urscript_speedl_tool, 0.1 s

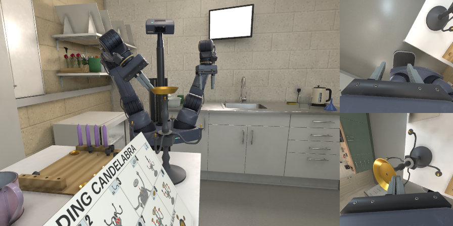R -79 59 779, 63 78 -1, -78 63 3, 2. L 203 86 1112, 2 99 -11, -97 0 -22, 60. Base. Camera 1330, 0 20 98, 100 1 0

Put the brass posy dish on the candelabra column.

speedl(in_tool([0.000, 0.000, 0.000, 0.00, 0.00, 0.00]), a=5) # right
rq_move(255) # right
speedl(in_tool([0.000, 0.000, 0.000, 0.00, 0.00, 0.00]), a=5) # left
rq_move(116) # left
set_base([0.000, 0.000, 0.00])
